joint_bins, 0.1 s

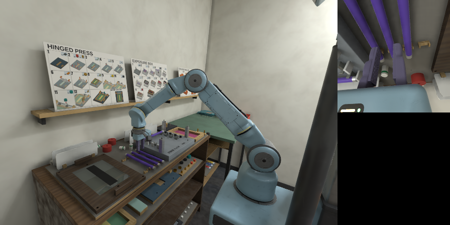R joints -13 42 6 88 -22 60 5, 607 162 883, -1 -1 -100, 1 100 -1, 22. Torso joints 460. Base. Camera 63 704 1254, 54 -81 -21, -82 -57 6

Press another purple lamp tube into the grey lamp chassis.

128 128 128 128 128 128 128 80 128 128 128 128
